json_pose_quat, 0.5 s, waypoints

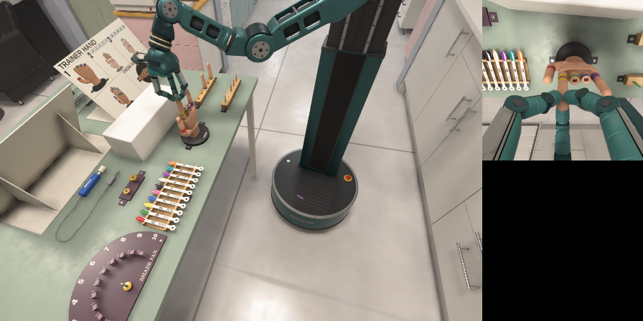R 430 -485 1084, 0 4 -100, -92 38 2, 6, tips 0 -10 152, 9 5 151, -11 7 152. Base. Camera 922 9 1556, -54 -30 -79, -41 91 -7
{"arm": {"position": [0.430, -0.485, 1.084], "rotation": [0.009, -0.556, 0.831, 0.017], "gripper": 0.006, "thumb": [0.000, -0.010, 0.152], "index": [0.009, 0.005, 0.151], "middle": [-0.011, 0.007, 0.152]}, "base": [0.000, 0.000, 0.000]}

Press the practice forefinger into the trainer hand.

{"arm": {"position": [0.430, -0.485, 1.065], "rotation": [0.009, -0.556, 0.831, 0.018], "gripper": 0.000, "thumb": [-0.001, 0.004, 0.145], "index": [-0.009, -0.003, 0.140], "middle": [0.007, -0.006, 0.138]}}
